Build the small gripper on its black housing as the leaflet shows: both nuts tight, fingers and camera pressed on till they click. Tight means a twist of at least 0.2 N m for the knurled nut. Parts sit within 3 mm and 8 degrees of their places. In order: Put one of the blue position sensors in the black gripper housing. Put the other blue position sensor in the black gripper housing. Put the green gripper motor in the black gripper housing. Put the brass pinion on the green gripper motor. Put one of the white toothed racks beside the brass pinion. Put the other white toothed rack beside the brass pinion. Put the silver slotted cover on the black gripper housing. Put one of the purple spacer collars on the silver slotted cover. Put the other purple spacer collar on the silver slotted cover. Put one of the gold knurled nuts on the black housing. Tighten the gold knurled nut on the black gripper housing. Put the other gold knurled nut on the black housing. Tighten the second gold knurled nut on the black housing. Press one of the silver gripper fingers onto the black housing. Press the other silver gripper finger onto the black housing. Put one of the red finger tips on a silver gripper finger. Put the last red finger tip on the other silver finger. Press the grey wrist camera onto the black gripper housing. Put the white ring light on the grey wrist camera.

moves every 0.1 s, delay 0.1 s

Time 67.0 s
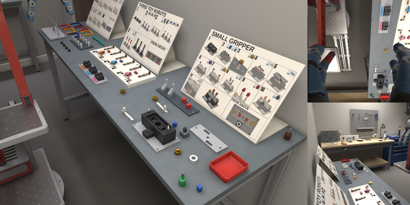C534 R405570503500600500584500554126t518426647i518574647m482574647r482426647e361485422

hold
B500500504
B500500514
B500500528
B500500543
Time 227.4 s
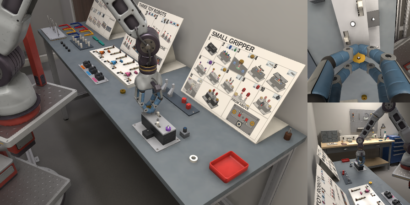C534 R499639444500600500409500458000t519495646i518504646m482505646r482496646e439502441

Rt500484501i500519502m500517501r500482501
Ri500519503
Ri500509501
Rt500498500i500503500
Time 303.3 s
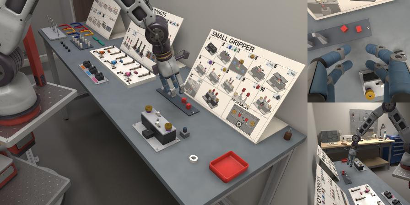C534 R524631464527596511538499408027t519478647i518521646m482521647r482479647e440503446

R505505565503487497500
R505511557503489497500
R503518537502493498500
R502521518501496499500
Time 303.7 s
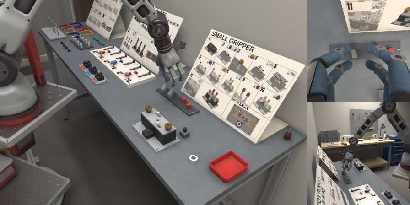C534 R526634489529594518553500415027t519478647i518521646m482521647r482479647e443507457

R500515505
R500506501
hold
hold
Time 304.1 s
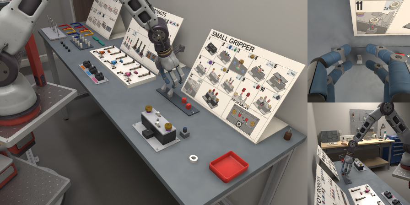C534 R526639492529594519555500416027t519478647i518521646m482521647r482479647e446510460

R499506498
R497513496500499500500
R497519497
R499520499
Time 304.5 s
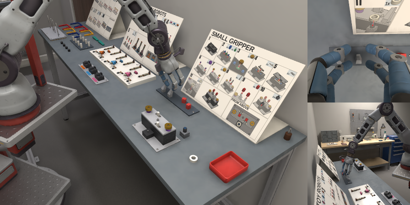C534 R525642491529594519556500417027t519478647i518521646m482521647r482479647e447511460

R500521500
R500517500
R500511500
hold
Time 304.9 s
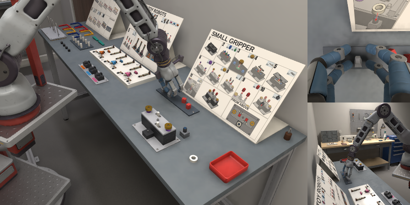C534 R525650491528594519556500417027t519478647i518521646m482521647r482479647e451515461

hold
hold
Rt500504500i500497500m500496500r500503500
Rt500506500i500495500m500495500r500505500
Rt500506500m500495500r500505500
